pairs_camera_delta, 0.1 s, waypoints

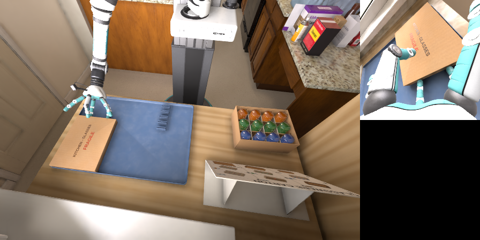R -440 -22 820, -12 99 -6, 5 7 100, 109, tips 0 -28 147, 111 -36 129, 47 64 147, -47 65 146, -112 -36 129. Base. Camera 1552, 2 -56 -83

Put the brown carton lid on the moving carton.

position x=+1 y=+2 z=-3 rotation rx=-0.2 ry=-1.1 rz=-1.0 grip=-4 thumb thumb_x=+0 thumb_y=+0 thumb_z=+0 index index_x=+0 index_y=+0 index_z=+0 middle middle_x=-1 middle_y=-3 middle_z=+0 ring ring_x=+1 ring_y=-3 ring_z=+0 little little_x=+1 little_y=+0 little_z=+0 | base forward=+0 left=+0 turn_left=+0.0
